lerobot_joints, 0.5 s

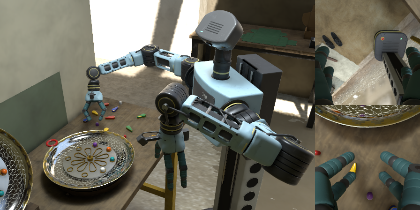R joints 88 69 -99 79 118 -72 14, 514 -362 106, 8 44 -90, 98 -18 0, 38, tips 19 -27 131, 19 27 131, -19 27 131, -19 -27 131. L joints 161 74 -131 117 118 -108 131, 352 323 335, 0 0 -100, 0 -100 0, 112, tips 19 66 131, 19 -66 131, -19 -66 131, -19 66 131. Torso joints 678. Base. Camera 567 944 919, -24 -83 -50, -96 27 1
{"right_j1.pos": 88.5, "right_j2.pos": 68.8, "right_j3.pos": -99.1, "right_j4.pos": 78.8, "right_j5.pos": 117.5, "right_j6.pos": -71.5, "right_j7.pos": 13.8, "right_grip.pos": 34, "right_thumb_x.pos": 18.6, "right_thumb_y.pos": -27.0, "right_thumb_z.pos": 131.0, "right_index_x.pos": 18.6, "right_index_y.pos": 27.2, "right_index_z.pos": 131.0, "right_middle_x.pos": -18.6, "right_middle_y.pos": 26.7, "right_middle_z.pos": 130.9, "right_ring_x.pos": -18.6, "right_ring_y.pos": -27.3, "right_ring_z.pos": 130.8, "left_j1.pos": 161.3, "left_j2.pos": 74.0, "left_j3.pos": -131.0, "left_j4.pos": 117.5, "left_j5.pos": 118.4, "left_j6.pos": -107.5, "left_j7.pos": 131.3, "left_grip.pos": 100, "left_thumb_x.pos": 18.6, "left_thumb_y.pos": 66.1, "left_thumb_z.pos": 131.1, "left_index_x.pos": 18.6, "left_index_y.pos": -66.1, "left_index_z.pos": 131.0, "left_middle_x.pos": -18.6, "left_middle_y.pos": -66.1, "left_middle_z.pos": 131.0, "left_ring_x.pos": -18.6, "left_ring_y.pos": 66.1, "left_ring_z.pos": 131.0, "t1.pos": 678.0, "forward.pos": 0.0, "left.pos": 0.0, "turn_left.pos": 0.0}

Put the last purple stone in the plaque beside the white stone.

{"right_j1.pos": 79.9, "right_j2.pos": 67.8, "right_j3.pos": -98.2, "right_j4.pos": 62.8, "right_j5.pos": 122.5, "right_j6.pos": -72.4, "right_j7.pos": -3.5, "right_grip.pos": 33, "right_thumb_x.pos": 18.6, "right_thumb_y.pos": -27.4, "right_thumb_z.pos": 131.1, "right_index_x.pos": 18.6, "right_index_y.pos": 27.2, "right_index_z.pos": 131.1, "right_middle_x.pos": -18.6, "right_middle_y.pos": 26.6, "right_middle_z.pos": 130.8, "right_ring_x.pos": -18.6, "right_ring_y.pos": -26.9, "right_ring_z.pos": 130.6, "left_j1.pos": 161.3, "left_j2.pos": 74.0, "left_j3.pos": -131.0, "left_j4.pos": 117.5, "left_j5.pos": 118.3, "left_j6.pos": -107.5, "left_j7.pos": 131.3, "left_grip.pos": 100, "left_thumb_x.pos": 18.6, "left_thumb_y.pos": 66.1, "left_thumb_z.pos": 131.1, "left_index_x.pos": 18.6, "left_index_y.pos": -66.1, "left_index_z.pos": 131.0, "left_middle_x.pos": -18.6, "left_middle_y.pos": -66.1, "left_middle_z.pos": 131.0, "left_ring_x.pos": -18.6, "left_ring_y.pos": 66.1, "left_ring_z.pos": 131.0, "t1.pos": 678.0, "forward.pos": 0.0, "left.pos": 0.0, "turn_left.pos": 0.0}
